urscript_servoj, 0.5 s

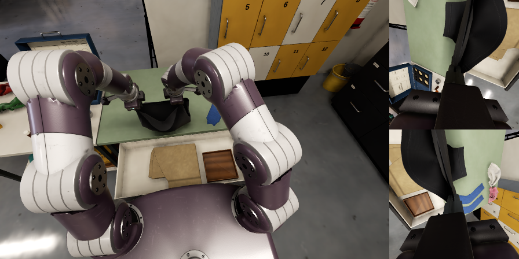R joints -25 27 21 88 -26 24 -43, 541 -5 465, 41 0 -91, 91 0 41, 3. L joints -4 22 19 100 -6 14 -80, 539 163 466, 41 0 -91, -91 -1 -41, 4. Torso joints 866. Base. Head -8 58. Camera 12 -9 1055, 52 -8 -85, -14 -99 0
servoj([-0.4443, 0.4708, 0.3664, 1.5284, -0.4503, 0.4268, -0.7503]) # right
rq_move(246) # right
servoj([-0.0668, 0.3823, 0.3338, 1.7540, -0.1072, 0.2452, -1.3965]) # left
rq_move(245) # left
set_torso([0.866])
set_base([0.000, 0.000, 0.0000])
set_head([-0.1413, 1.0115])

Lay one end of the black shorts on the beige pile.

servoj([-0.4671, 0.4713, 0.4058, 1.6032, -0.3720, 0.4045, -0.7824]) # right
rq_move(255) # right
servoj([-0.0696, 0.3862, 0.3818, 1.8237, -0.0878, 0.2392, -1.4111]) # left
rq_move(255) # left
